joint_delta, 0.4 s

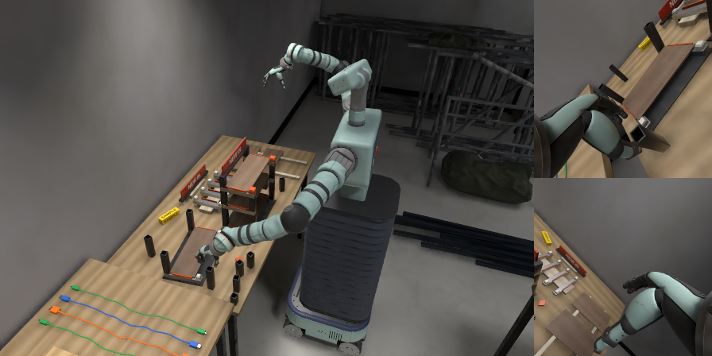R joints 85 88 -47 109 120 -103 76, 468 -308 549, -1 0 -100, 100 0 -1, 81, tips 13 -10 103, 18 89 104, 3 90 105. L joints 27 87 -57 84 94 -22 9, 444 531 147, -1 1 -100, -100 5 1, 43, tips 12 -11 104, 18 -68 105, 3 -67 105. Torso joints 311. Base. Camera -115 1465 1336, 26 -77 -59, -94 -34 1

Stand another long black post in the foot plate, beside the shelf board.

L492466498467496514476493t501495500i500503500m500502500 B500500500
